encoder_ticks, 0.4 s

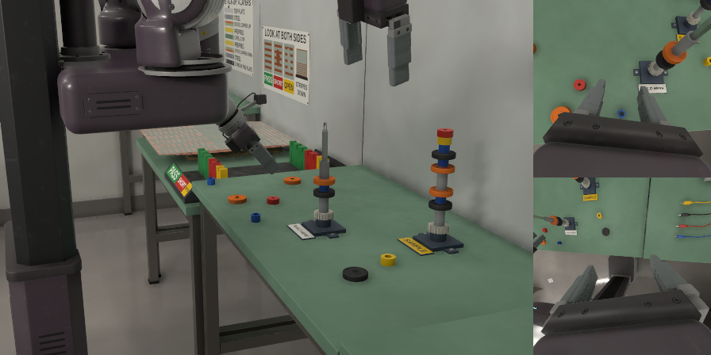R joints 29 -6 21 130 33 36 115, 324 -256 438, 23 23 -95, 17 -97 -20, 94. L joints 44 35 79 62 120 39 4, 399 346 138, 64 -14 -76, -22 -98 0, 58. Torso joints 882. Base. Camera -171 -1098 543, 35 90 -27, 93 -36 -1
2384,1975,2282,3523,2422,2452,3358,94,2549,2451,2951,2754,3418,2495,2093,58,882,0,0,2048

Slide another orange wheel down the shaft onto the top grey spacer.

2383,1975,2282,3523,2421,2451,3360,94,2683,2622,2829,2656,3310,2461,2165,65,882,0,0,2048
